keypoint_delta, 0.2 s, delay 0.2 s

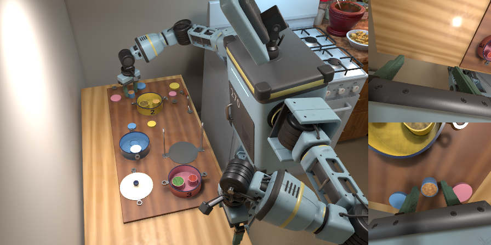R -277 1053 1339, 0 100 0, -70 0 -71, 50. L 132 831 462, 1 100 0, -23 0 97, 110. Base. Camera 1097, 0 69 72, 100 0 0

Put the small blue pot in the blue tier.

R500508501493500493506500505 L500500500 B500500500
